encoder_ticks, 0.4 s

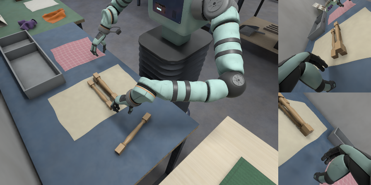R joints 10 47 -27 139 52 -108 87, 359 -218 71, 0 0 -100, 100 -1 0, 34, tips 13 16 104, 18 63 105, 3 63 105. L joints 42 54 -41 96 96 -67 -3, 499 190 72, 0 -1 -100, -53 85 -1, 38, tips 12 -14 104, 18 -65 106, 3 -64 106. Torso joints 307. Base. Camera 725 559 679, -42 -50 -75, -76 65 0
2166,2581,1738,3630,2638,818,3035,34,13,16,104,18,63,105,3,63,105,2528,2658,1577,3144,3136,1289,2016,38,12,-14,104,18,-65,106,3,-64,106,307,0,0,2048

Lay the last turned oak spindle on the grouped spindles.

2166,2581,1738,3630,2638,817,3036,34,13,16,104,18,63,105,3,63,105,2535,2665,1612,2983,3373,1167,1678,38,12,-14,105,18,-65,106,3,-64,106,307,0,0,2048
